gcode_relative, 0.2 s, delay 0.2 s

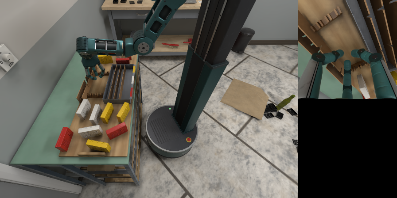R 508 -188 941, -3 1 -100, -13 99 1, 22, tips 0 -19 153, 17 10 152, -17 10 153. Base. Camera 444 517 1505, -22 -58 -78, -93 37 -1

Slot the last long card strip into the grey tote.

G91 G1 X14.6 Y-6.1 Z-1.2 A0.0 B0.0 C0.0 S22.3
